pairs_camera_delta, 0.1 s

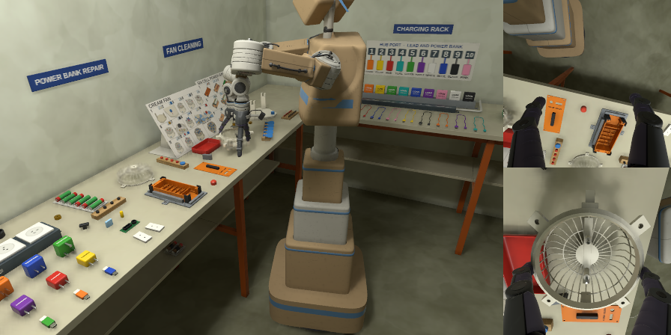R -86 -164 1753, 4 89 45, 87 19 -45, 126, tips 0 -84 140, 0 84 140. L -30 -87 1356, 3 89 46, -20 46 -87, 126, tips 0 75 146, 0 -74 147. Base. Camera 1587, -4 -89 -46

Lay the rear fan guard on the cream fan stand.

R: position x=+0 y=-4 z=-2 rotation rx=+0.0 ry=-0.4 rz=-0.4 thumb thumb_x=+0 thumb_y=+15 thumb_z=+6 index index_x=+0 index_y=-24 index_z=+8 | base forward=+0 left=+0 turn_left=+0.0
